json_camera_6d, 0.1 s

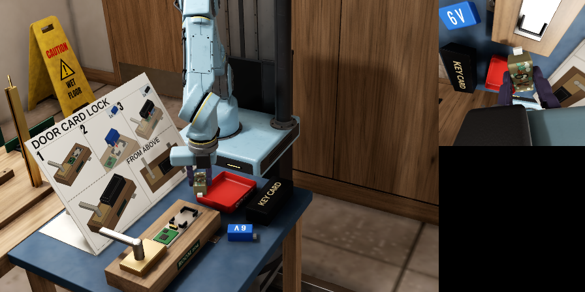R -30 81 1323, 7 86 50, -100 4 6, 30. Camera 1626, -6 -86 -51
{"arm": {"position": [-0.030, 0.081, 1.323], "rotation": [-0.032, 0.506, -0.862, -0.997, 0.043, 0.063], "gripper": 0.030}}

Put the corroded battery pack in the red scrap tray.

{"arm": {"position": [-0.003, 0.064, 1.367], "rotation": [0.262, 0.473, -0.841, -0.962, 0.191, -0.193], "gripper": 0.000}}
